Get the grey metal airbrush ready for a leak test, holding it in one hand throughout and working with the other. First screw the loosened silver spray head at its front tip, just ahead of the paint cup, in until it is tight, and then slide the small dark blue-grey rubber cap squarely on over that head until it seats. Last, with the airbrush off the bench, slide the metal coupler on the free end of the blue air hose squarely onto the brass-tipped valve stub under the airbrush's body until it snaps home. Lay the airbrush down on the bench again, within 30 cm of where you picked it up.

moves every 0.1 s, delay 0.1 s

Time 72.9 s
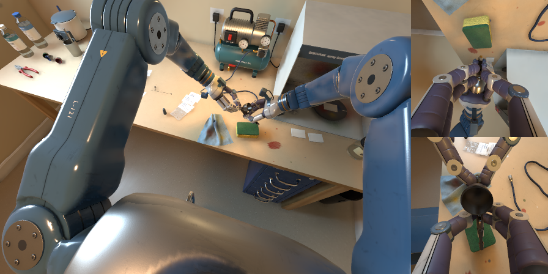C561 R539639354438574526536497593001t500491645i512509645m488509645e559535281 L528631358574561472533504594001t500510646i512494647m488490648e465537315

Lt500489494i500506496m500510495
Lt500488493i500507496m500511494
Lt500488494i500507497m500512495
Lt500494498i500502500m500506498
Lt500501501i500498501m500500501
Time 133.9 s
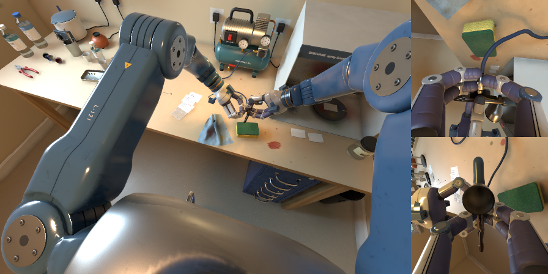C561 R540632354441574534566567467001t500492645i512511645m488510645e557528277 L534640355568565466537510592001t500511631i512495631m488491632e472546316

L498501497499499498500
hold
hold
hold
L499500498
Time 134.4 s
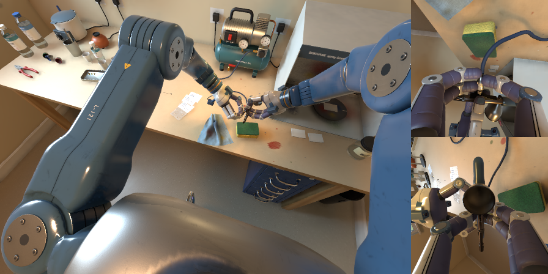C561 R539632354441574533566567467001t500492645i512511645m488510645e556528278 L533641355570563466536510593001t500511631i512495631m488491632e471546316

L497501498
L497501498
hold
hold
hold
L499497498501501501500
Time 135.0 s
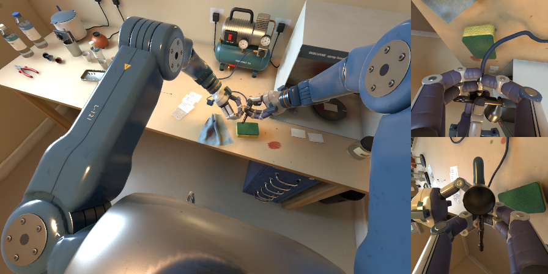C561 R539632354441574533566567467001t500492645i512510645m488510645e556528278 L533642355570563466536510593001t500511630i512495631m488491632e471547316

L499495498502501502500
L501495497
L502496496
L502495497
L502495497
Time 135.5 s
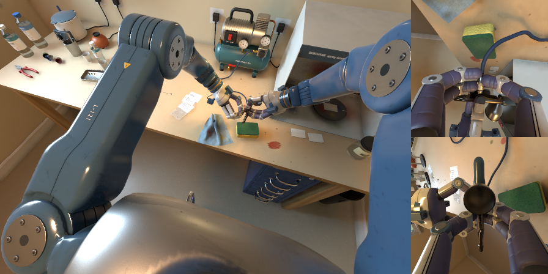C561 R539632354441574534566568467001t500492645i512510645m488510645e556528278 L533641355568565466537510592001t500511630i512495631m488491632e472545316

hold
Ri500473486m500474486
L501496497
hold
hold
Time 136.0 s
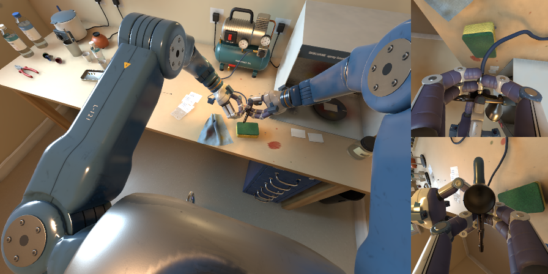C561 R539632354441574534566568467001t500492645i512511646m488510645e557528277 L533641355568565466537510592001t500511631i512495631m488491632e472545315

L499498498
L498500498501501500500
L498500499503502500500
L499499499504503500500
L499498498503503500500
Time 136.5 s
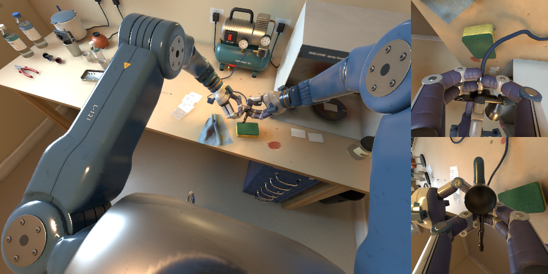C561 R539632354441574533566567467001t500492644i512510646m488510645e556528278 L533641356567566466538508592001t500511630i512495631m488491632e472545316

hold
hold
L501498497
L502497497
L502495496
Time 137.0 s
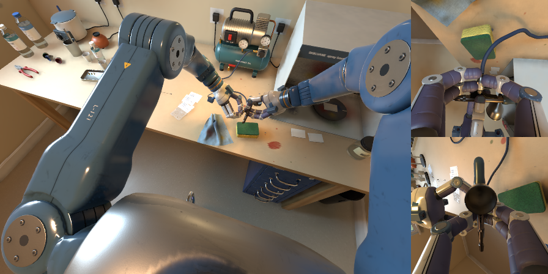C561 R539632354441574533566567467001t500492644i512510646m488510645e556528278 L533641356566567466541506591001t500511630i512495631m488491632e472545315

L502495496
hold
Rt500531479i500472484m500473486 L502496497500500499500
hold
L501497497
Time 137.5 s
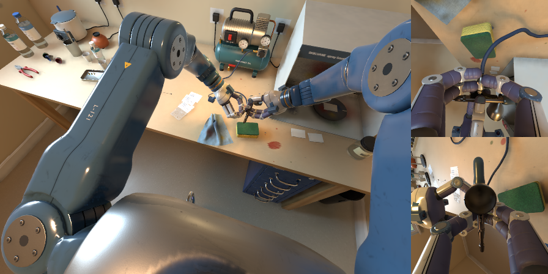C561 R539632354441574534566568467001t500492644i512511646m488511645e557528277 L534640356566567466541506591001t500511630i512495631m488491632e472545315

L501496496
L502494496500499501500
L504492496500499503500
L504493496500499502500
hold
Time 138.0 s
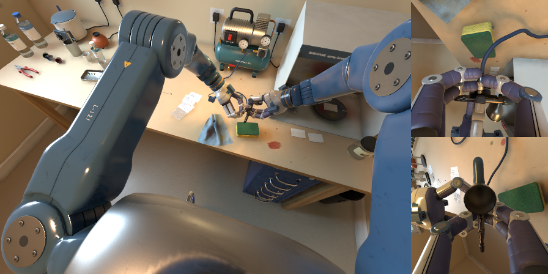C561 R540631354441574534566568467001t500492644i512511646m488511645e557527277 L534640355565568467539507592001t500511631i512495631m488492632e473544314

hold
hold
hold
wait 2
L504492496
L506491496501501499500
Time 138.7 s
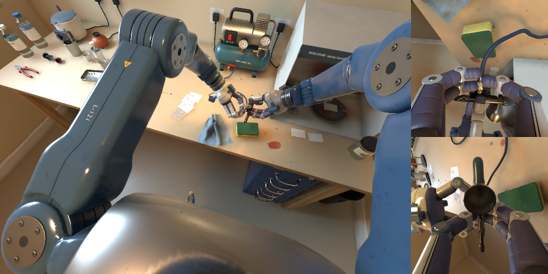C561 R540631354441574534566568467001t500492644i512511646m488511645e557527277 L534640355565568467539508592001t500511631i512495631m488492632e473543314

Rt500533477i500473486m500473486 L506491497
hold
hold
hold
hold
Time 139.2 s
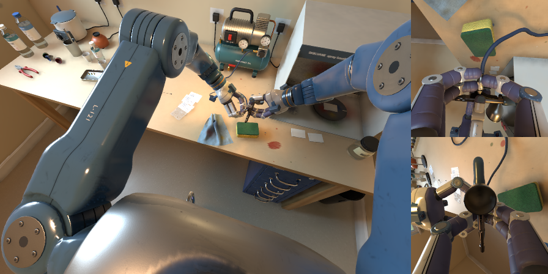C561 R540631354441574534566568468001t500493644i512511646m488511645e557527277 L535639355565568467539507592001t500511630i512495631m488492632e474543314

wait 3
L505491496
L507489495
hold
L506490496
hold
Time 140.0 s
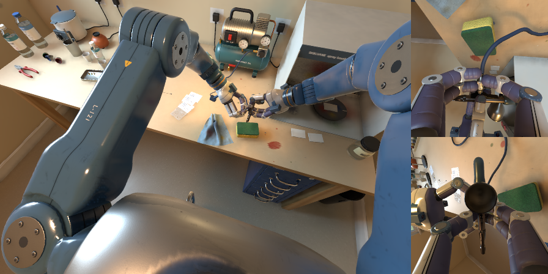C561 R541630354442574534566568468001t500493644i512512646m488512646e557526277 L535638355565568467539507592001t500511630i512495631m488492632e474543314

hold
L507489497501501498500
L509487497
L508487497
hold
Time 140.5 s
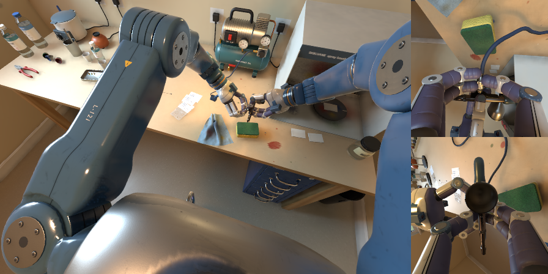C561 R541630354442574534566568468001t500494643i512512646m488512646e557526276 L536638355565568467539507592001t500512631i512495631m488491632e474542314

Rt500530480
hold
L506490497
L503493498
L500497499
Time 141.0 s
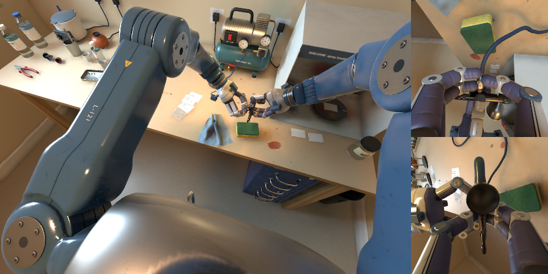C561 R541630354442574534566568468001t500494643i512512646m488513646e557526276 L536638355565568467540507592001t500511631i512495631m488491632e474542314

L498500499
L497501499
L496503500
L495504500
L496502498
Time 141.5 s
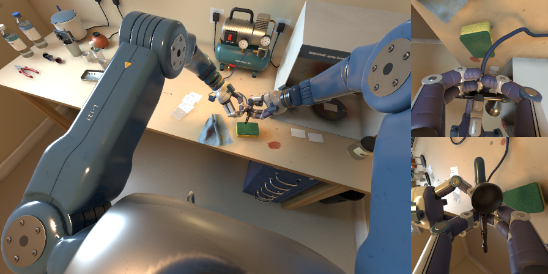C561 R539632354441574533566567467001t500495643i512513647m488513647e556528278 L533640356566567467540506591001t500511630i512495630m488491632e472545315

Ri500470483m500470484
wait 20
Rt500528481i500469483
hold
hold
hold
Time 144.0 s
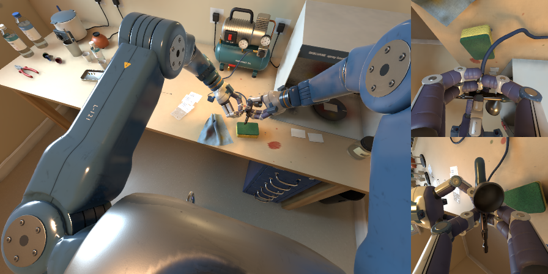C561 R539632354441574533566568467001t500495643i512513647m488513647e556528278 L533641356566568467540506591001t500511630i512495631m488491632e472545315

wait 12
L498500498501500502500
L497500498502499505500
L498499497502499507500
L499498495502499509500
L500497495502499509500
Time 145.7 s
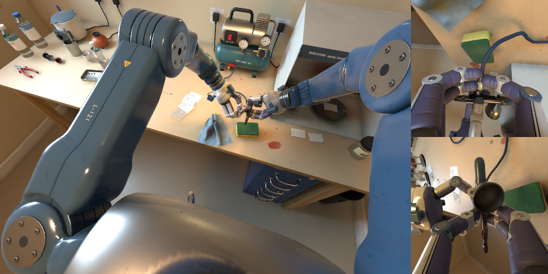C561 R539632354441574533566568467001t500495643i512513647m488513647e556528278 L532641356559575469538508592001t500511630i512495631m488491632e474542313

L500497496502499509500
L499498497502499505500
hold
Rt500527482i500469482m500469483 L500499497500500500500
hold
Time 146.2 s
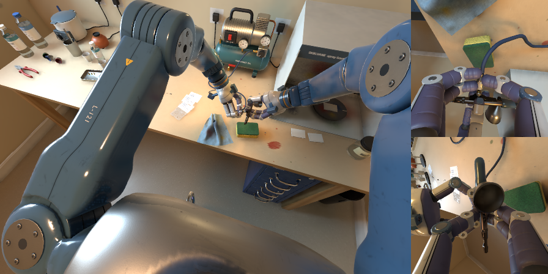C561 R539632354441574533566567467001t500495643i512513647m488513647e556528278 L532641356552580472536509593001t500511630i512495631m488491632e477540311

hold
hold
hold
L499499496
hold
hold
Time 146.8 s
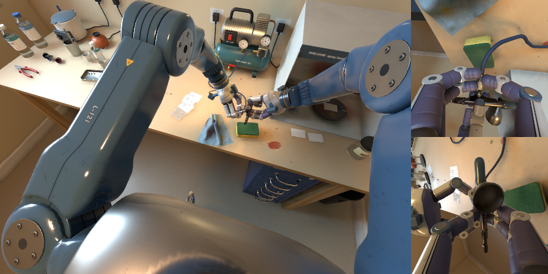C561 R539632354441574533566568467001t500495643i512513647m488513647e556528278 L532641356552580472536509593001t500511630i512495631m488491632e476540311

hold
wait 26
Rt500527484
hold
hold
Rt500528481
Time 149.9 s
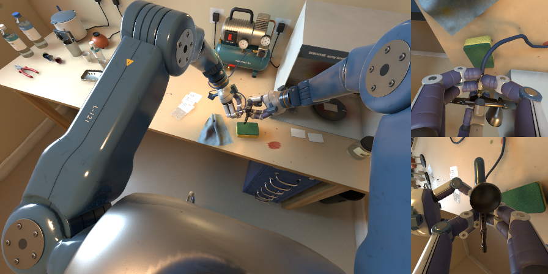C561 R539632354441574533566568467002t500494644i512512646m488512647e556528278 L532641356552580472536509593001t500511630i512495631m488491632e476540311

hold
hold
L501497497
L502496497500500499500
L503496497
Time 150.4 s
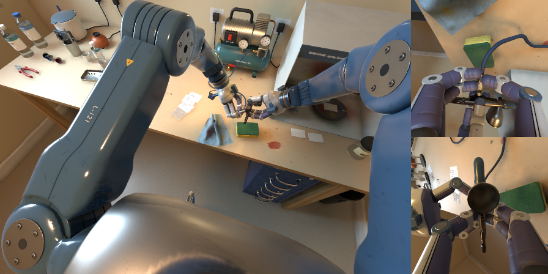C561 R539632354441574533566568467001t500494644i512512646m488512647e556528278 L532641356553580472536509593001t500511630i512495631m488491632e477539311

L503496496
hold
hold
hold
L502497497499500498500
L504495496499500496500
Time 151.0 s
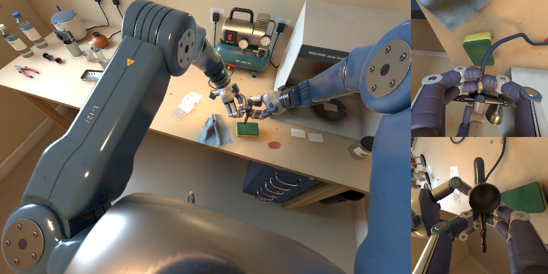C561 R539632354441574534566568467001t500494644i512512646m488512647e556528278 L533640356553580471536509593001t500511630i512495631m488491632e477540311

hold
hold
L501496497500501499500
hold
L501497497
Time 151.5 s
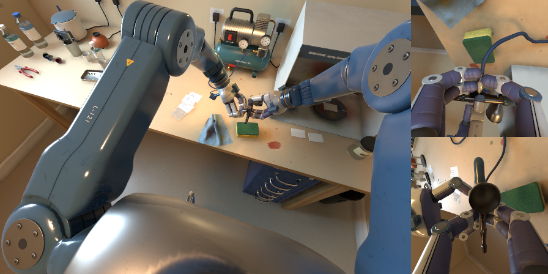C561 R539632354441574534566568467001t500494644i512512646m488512647e557528277 L534640355556578471537509593001t500511630i512495631m488491632e477540311

L502497496
L504495496499500498500
L505493496499500496500
L504494496
hold
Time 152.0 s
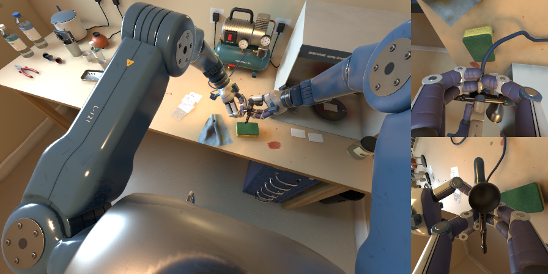C561 R540631354441574534566568467001t500494643i512512646m488512647e557527277 L534639355558576470537509593001t500511630i512495631m488491632e476540312

hold
L505493496
L507491496501501499500
Rt500530479i500471485m500471485
hold
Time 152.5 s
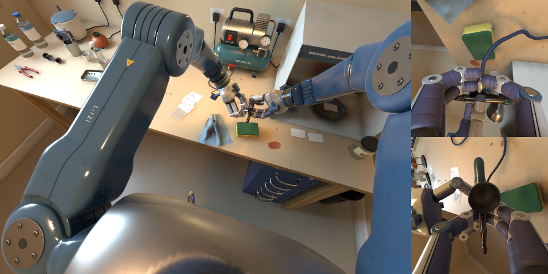C561 R540631354442574534566567468001t500495643i512513646m488513647e557527277 L535639355558575470537508592001t500511630i512495631m488491632e476540312

hold
L506491497
L508488496
hold
L506491496500501499500
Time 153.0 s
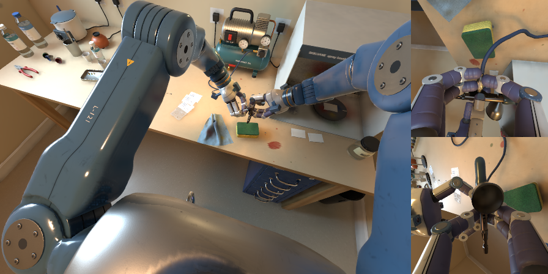C561 R541630354442574534566567468001t500496642i512514647m488514647e557527277 L536638355558575470537508592001t500511631i512495631m488491632e477540311

hold
hold
L502494498
L500497498501500499500
L498499499
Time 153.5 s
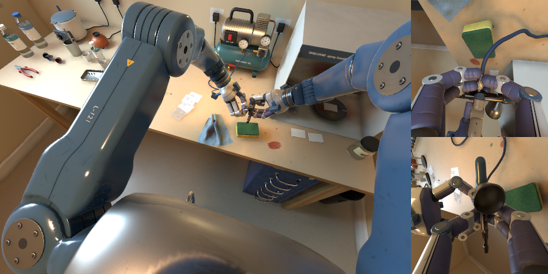C561 R540631354442574534566567467001t500496642i512514647m488514647e557527277 L535638355559575469538509592001t500511631i512495630m488491632e476540312

L496500500
L495501500
L495502500
L496501500
hold
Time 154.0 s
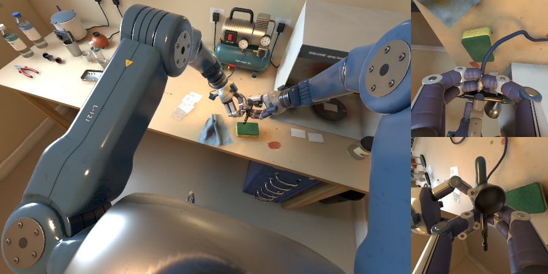C561 R539633355441574534566567467001t500496642i512513647m488513647e556528278 L533640356559575469538508592001t500511631i512495630m488491633e475541313

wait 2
L499498498t500480484i500515490m500519487
Lt500491493i500503496m500507493
L500497498t500505498i500489499m500493497
L498496498t500511500i500484500m500488498
L486488499501502499500t500513501i500483501m500488499
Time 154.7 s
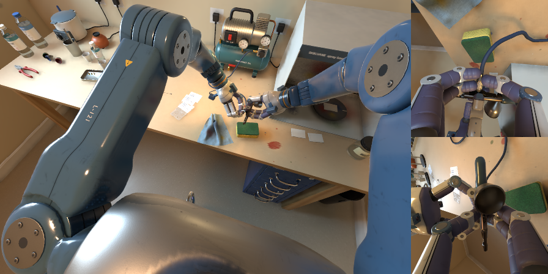C561 R539633354441574534566567467000t500496642i512513647m488513647e556528278 L533640356559575470538508592006t500513629i512491629m488488630e475541313

L475482499503506498500t500508500i500490501m500492500
L477485495509514497500i500497500m500497500
L484491490515522496500t500500499
L489496486517526496500i500501500
L491497485518527497500m500501500
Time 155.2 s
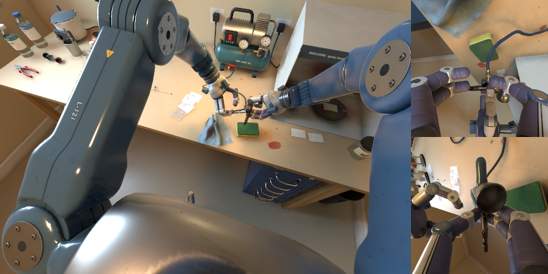C561 R539632354441574533566567467000t500496642i512513647m488514648e557528278 L524634355556577468556494583027t500523629i512478630m488478630e470534312

L490497485517527496500
L490497485517527496500
L492496486518527496500
Rm500469483 L498494487517527496500
L506491489517527495500
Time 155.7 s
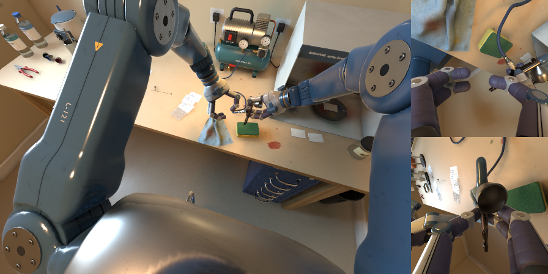C561 R539632354441574533566567467000t500496642i512514647m488514648e557528278 L519633348544585470588466533026t500523629i512479630m488479630e472525305

L514489491517526495500
L519487493517527496500
L521488493517527496500
L523496494514522496500
L524505496510516497500
